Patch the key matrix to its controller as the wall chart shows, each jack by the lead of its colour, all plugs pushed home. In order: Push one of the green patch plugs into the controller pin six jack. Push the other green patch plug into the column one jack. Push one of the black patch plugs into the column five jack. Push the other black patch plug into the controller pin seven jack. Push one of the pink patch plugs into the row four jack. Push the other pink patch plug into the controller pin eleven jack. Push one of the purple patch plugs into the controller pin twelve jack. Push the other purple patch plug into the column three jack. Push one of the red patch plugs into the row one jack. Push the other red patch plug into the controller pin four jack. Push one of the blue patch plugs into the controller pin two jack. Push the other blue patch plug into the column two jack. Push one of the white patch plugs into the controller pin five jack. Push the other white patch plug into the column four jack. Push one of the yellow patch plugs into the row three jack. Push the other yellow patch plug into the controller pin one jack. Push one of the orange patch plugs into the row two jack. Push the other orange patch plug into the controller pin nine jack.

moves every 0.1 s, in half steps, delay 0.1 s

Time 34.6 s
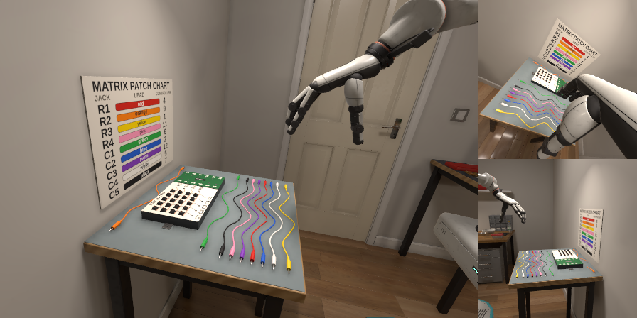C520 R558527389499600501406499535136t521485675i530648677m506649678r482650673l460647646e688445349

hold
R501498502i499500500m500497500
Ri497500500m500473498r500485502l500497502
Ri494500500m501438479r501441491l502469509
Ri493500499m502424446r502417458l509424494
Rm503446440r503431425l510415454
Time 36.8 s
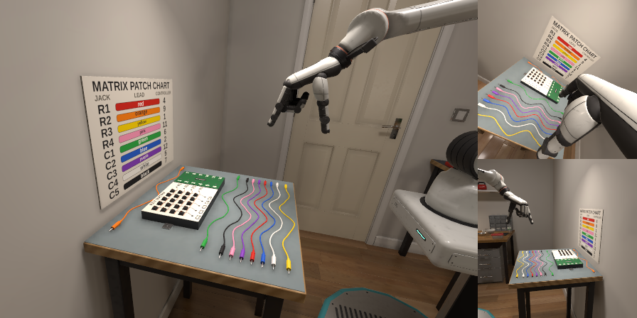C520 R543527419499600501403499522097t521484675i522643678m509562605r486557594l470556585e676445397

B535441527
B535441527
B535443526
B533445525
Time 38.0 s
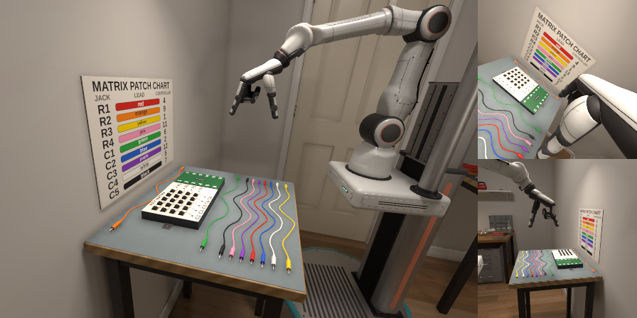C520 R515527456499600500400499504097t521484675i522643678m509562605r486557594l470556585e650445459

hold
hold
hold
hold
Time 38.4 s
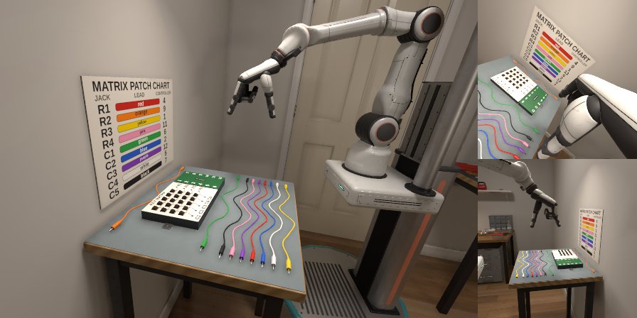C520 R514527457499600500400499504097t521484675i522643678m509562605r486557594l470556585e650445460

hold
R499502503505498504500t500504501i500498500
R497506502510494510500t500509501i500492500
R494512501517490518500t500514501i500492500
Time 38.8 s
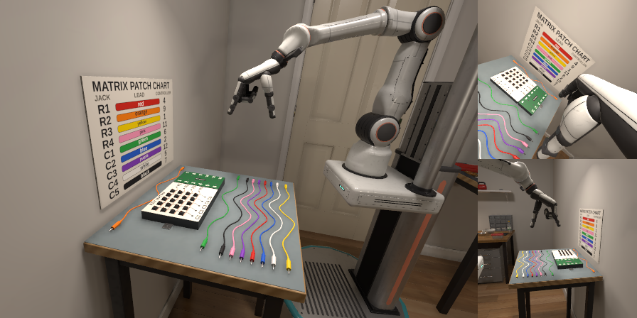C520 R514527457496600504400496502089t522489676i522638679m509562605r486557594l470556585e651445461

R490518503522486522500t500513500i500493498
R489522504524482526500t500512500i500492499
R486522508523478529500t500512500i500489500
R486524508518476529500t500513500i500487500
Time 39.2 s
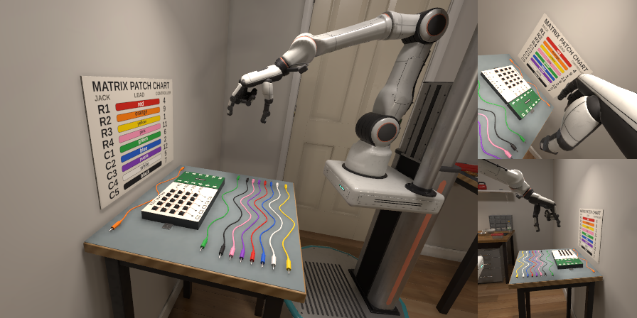C520 R509531459476595519403478486067t522506677i522626678m509562605r486557594l470556585e655446461

R486526508516476528500t500512500i500487500
R486526508514476524500t499500500i499500500
R489528509510476517500t500510500i500490500m500500498r500500498l500500498
R486528512506472515500t500501500i500497500m500500501r499500500l500500499
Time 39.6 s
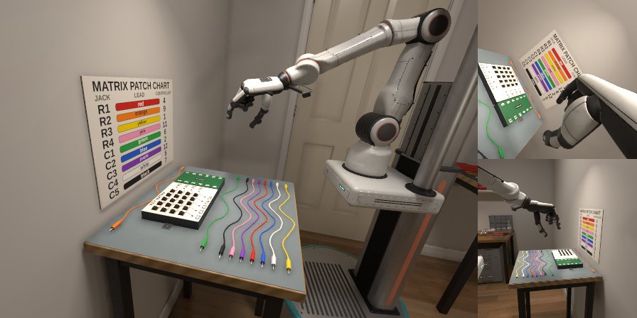C520 R506536460457587523412465468054t521514677i521618678m509562605r486557594l470556585e654446460

R486534512502466515500t500504500m500500501
R487540514497462511500t500507499i500493499m501500500
R486540517494458506500t501520498i501480497m500500496r500501496l501501497
R486540517491456500500t500502500i500499500m500500499r500500501l501500500
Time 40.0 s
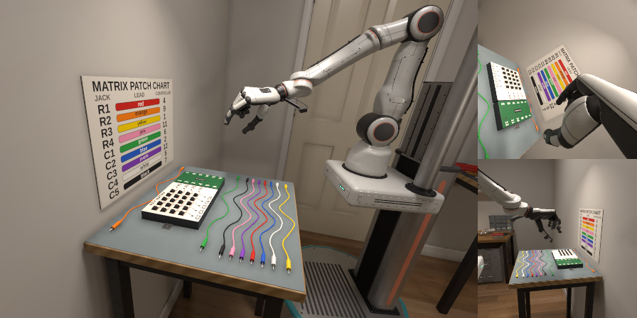C520 R502544462444583508430458443034t521527676i522603677m509562604r485557592l470556583e640444460

R488538516489454497500t500493501i499510501m500500501
R491536517490454494500
R493534516491452491500t500495500l500500501
R493532513493452492500i500501500m500500501
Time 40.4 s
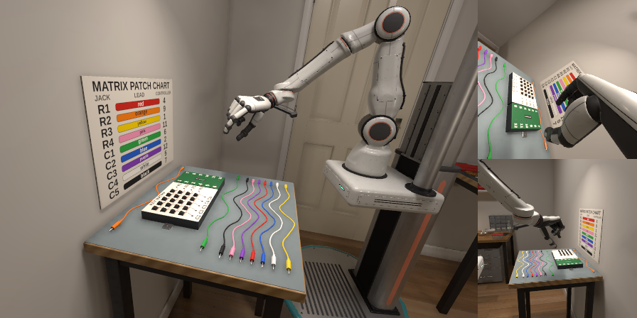C520 R501552463448584486449456426045t521521677i521612678m509562605r486557594l470556584e618447470

R493530513495454491500
R495528512500454491500
R496526509502452492500
R498524505505454493500
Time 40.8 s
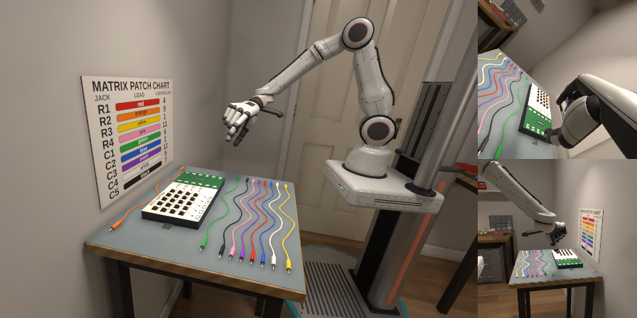C520 R501559465462587468476458413046t521520676i521613678m509562606r486557594l470556585e600456480

R497522504507454492500
R498522501511454491500
R501522502514456492500
R502520499514456492500
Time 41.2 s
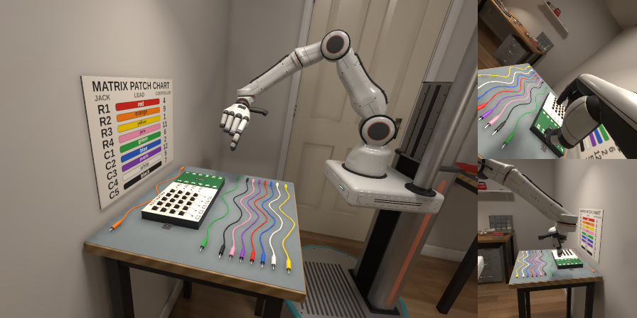C520 R502565465481591464506465407046t521520676i521613678m509562606r486557594l470556585e587466483

R502520499516456491500
R503520498518458492500
R505520497520458491500
R504518495522458490500
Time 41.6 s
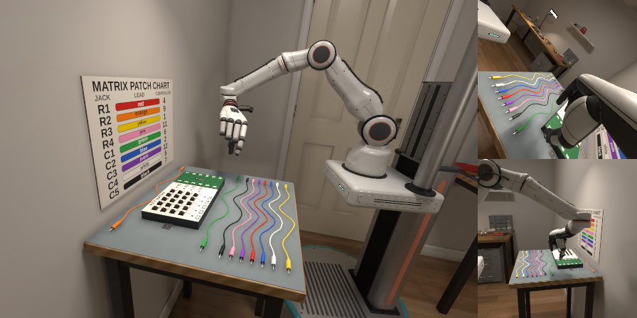C520 R503570466500597475539477411046t521520676i521613678m509562606r486557594l470556585e576475481

R504520495524458489500
R505520497524460489500
R507520496524462489500
R509520495524462489500
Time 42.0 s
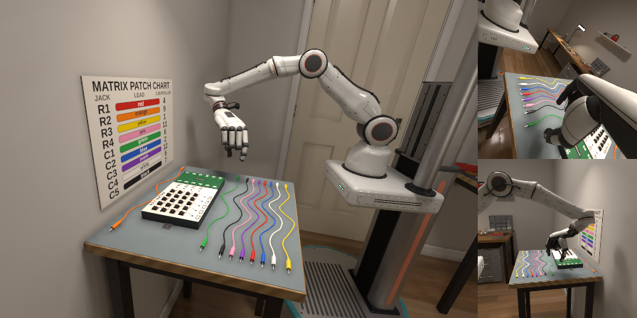C520 R505575467512599491561486422046t521520676i521613678m509562606r486557594l470556585e567483474

R509520495525462488500
R507520496527462487500
R509520495526462485500
R509520495526464485500
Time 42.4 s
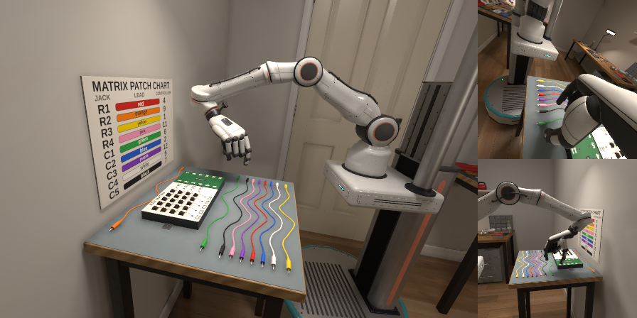C520 R507580468521596518582493444046t521520676i521613678m509562606r486557594l470556585e561491465

R510520497526464485500
R510518497524468486500
R510516497523472487500
R509522500516480491500
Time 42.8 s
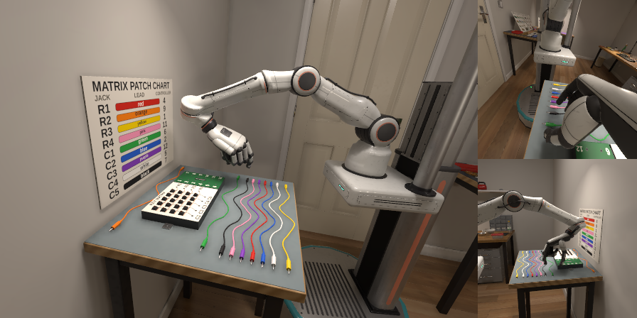C520 R508583468523589539592492462046t521520676i521613678m509562606r486557594l470556585e558498455

R507534501507490496500
R504540503502498499500
R503536501
R500528500
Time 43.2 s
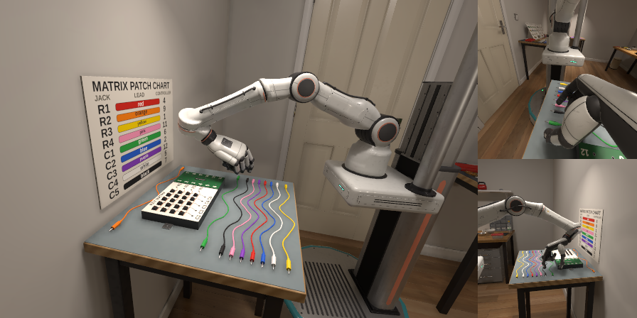C520 R509592468524586545594491468046t521520676i521613678m509562606r486557594l470556585e556503453

R502516499
R503508501
hold
hold
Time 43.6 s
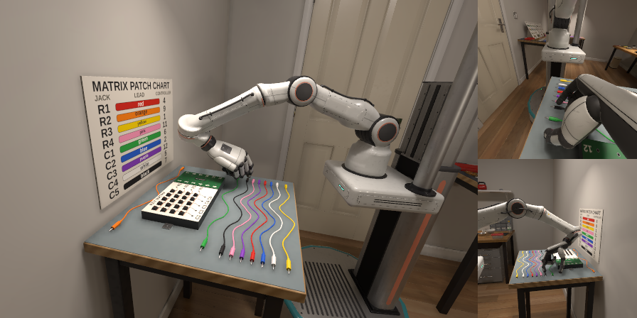C520 R509594468524586545594491468046t521520676i521613678m509562606r486557594l470556585e556505453

hold
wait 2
R504496503
hold
hold
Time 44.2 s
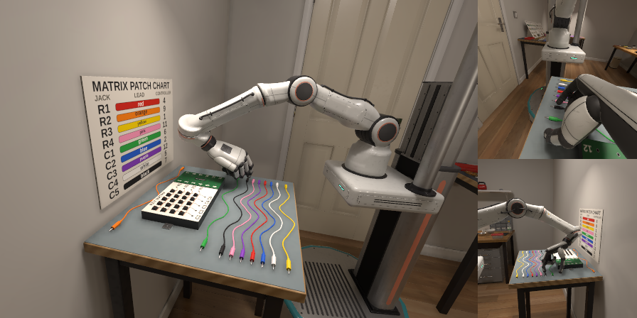C520 R509594468523586545594491468046t521520676i521613678m509562606r486557594l470556585e556504453

hold
R503504501t500503496i500495490
R503510501t501508488i502489480
R504516503t501511479i502490481
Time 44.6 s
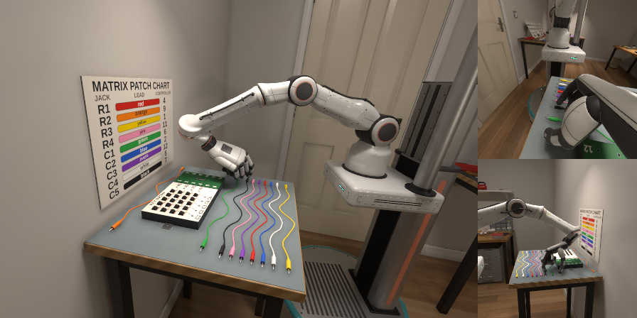C520 R509595468524586545594491468037t522525672i522605667m509562606r486557594l470556585e556505453

R504518503t500505486i502491489
R505520502t500502491i501490497
R505520502t501506497i501490500
R503518501t502511498i501495500
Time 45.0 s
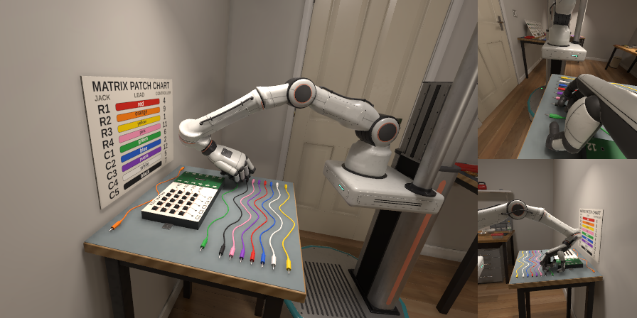C520 R510601469524586545594491468021t523534655i524591657m509562606r486557594l470556585e555507453

R501516502i501495500
R501514502t501506500
R503510501t500503500i500499500
Rt500502498i501494497m500500498r500500498l501500499
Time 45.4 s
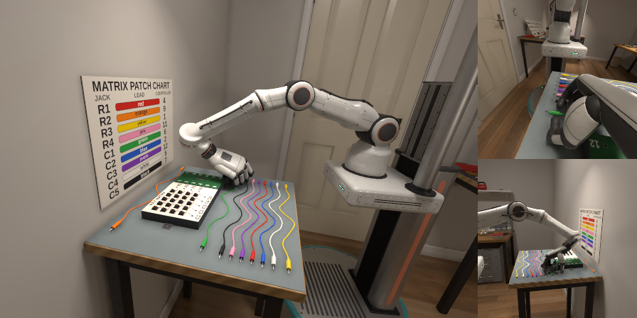C520 R509603469523586545594492468011t526543654i525588657m509562606r486557594l470556585e555508453

Rt500511495i502486493m500500495r500500496l501500496
Rt501519492i504479490r500500496
Rt501516494i502487494m500500495r500500496l501501496
Rt499496503i498505505m500500504r500500503l500500503
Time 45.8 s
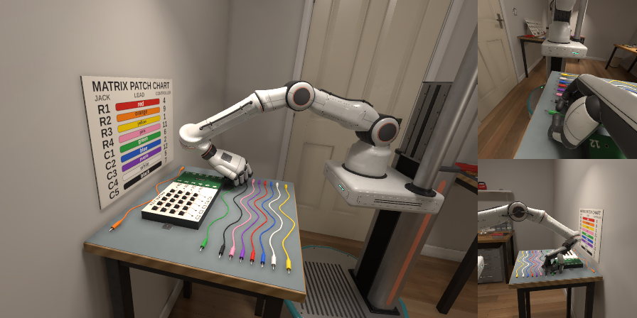C520 R509603468524586545594491468000t525549652i528577651m509562600r486557590l470556581e554509453

Rt500506499i499497501m500500502r500501501l500500502
Rt501514494i502489495m500500498r500501498l500500499
Rt502522491i504479489r500500496l501501496
Rm500500495r500500496
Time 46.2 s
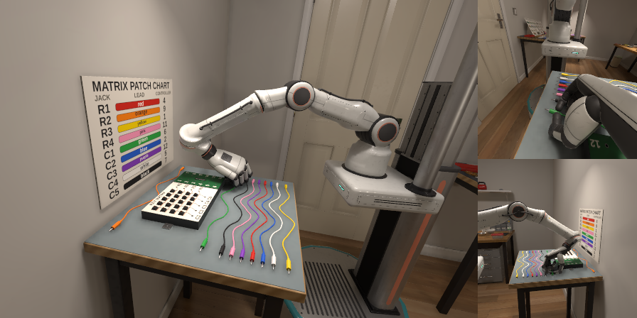C520 R509603469523586545594491468000t525552653i527577655m509562599r486557588l470557580e555509453

R503502501t502522490i504479489m500500496r500501496l501501497
Ri504479487m500500496r500501496l501501497
R504500503t502522488m500500496r500501496l500501497
R504496503m500500496r500501496l500501497
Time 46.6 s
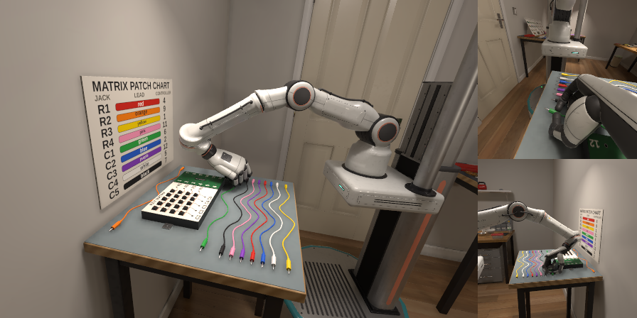C520 R509603468523586545594491468000t525552654i526577656m509562593r486558584l470558576e555508453

R504484503
R503470501m500501497r499501497l500501497
R503466501
R503472501m500502498r499502498
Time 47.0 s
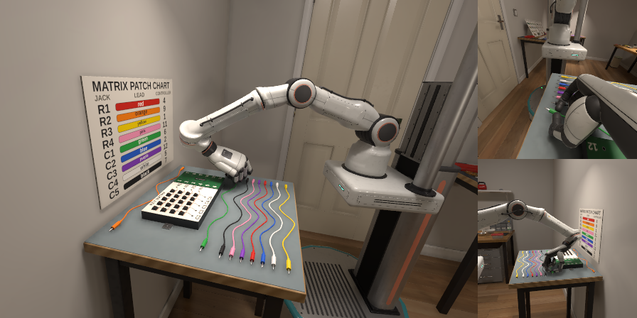C520 R510597468523586545594491468000t525552654i526577656m509563590r486559580l469559573e556505453

R501482502
hold
hold
hold
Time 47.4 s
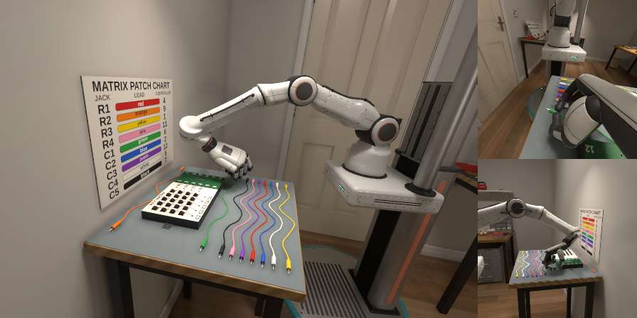C520 R509596469523586545594491468000t525552654i526577656m509564589r485560580l469559572e556504453

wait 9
R503498501
hold
hold
hold
hold
hold
hold
hold
R501494502495502503500
R500486500489506504500
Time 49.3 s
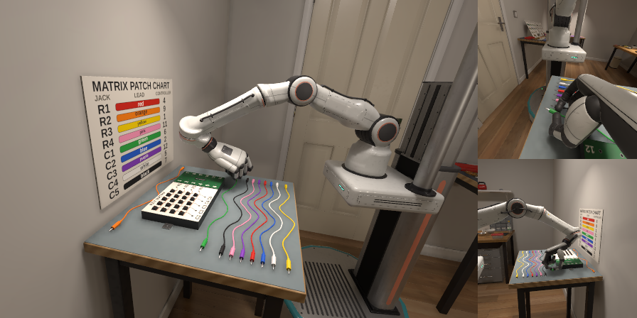C520 R509595468523588542594492467000t525552654i526577656m509564589r485560580l469559572e556504454

R496476497482514508500
R495468498474520510500
R494460497465524515500
R492456498461528520500
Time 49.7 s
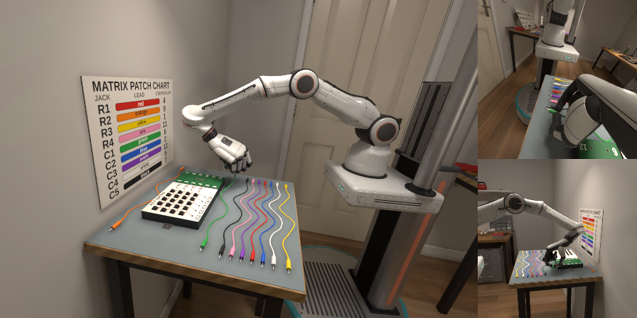C520 R507589466519596519589492454000t525552654i526577656m509564589r485560580l469559572e559496461

R491454496461530520500
R493456495458530519500
R493458495459530521500
R493460495460532522500
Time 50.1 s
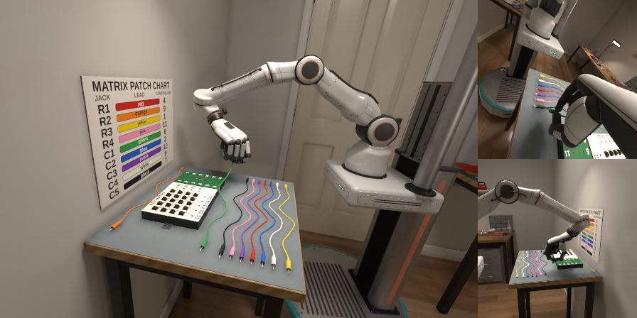C520 R504580463503599487578489438000t525552654i526577656m509564589r485560580l469559572e567484471

R493462492462534521500
R495464491463534520500
R495464491464536522500
R494464490465538524500
